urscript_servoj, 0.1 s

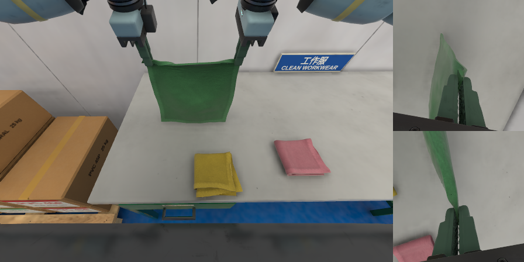R joints 138 24 -83 83 -88 98 -32, 587 -117 1096, 26 0 -97, 97 1 26, 4. L joints 139 27 -85 85 93 -98 -31, 582 133 1097, 26 0 -97, 97 1 26, 4. Torso joints 371. Base. Head 0 52. Camera 202 0 1265, 61 0 -79, 0 -100 0
servoj([2.4125, 0.4227, -1.4560, 1.4442, -1.5297, 1.7180, -0.5502]) # right
rq_move(245) # right
servoj([2.4297, 0.4714, -1.4751, 1.4886, 1.6281, -1.7077, -0.5371]) # left
rq_move(245) # left
set_torso([0.371])
set_base([0.000, 0.000, 0.0000])
set_head([-0.0003, 0.9084])

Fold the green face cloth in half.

servoj([2.4167, 0.4545, -1.4425, 1.5328, -1.5017, 1.7404, -0.4870]) # right
rq_move(247) # right
servoj([2.4317, 0.5016, -1.4572, 1.5727, 1.6560, -1.7314, -0.4787]) # left
rq_move(248) # left
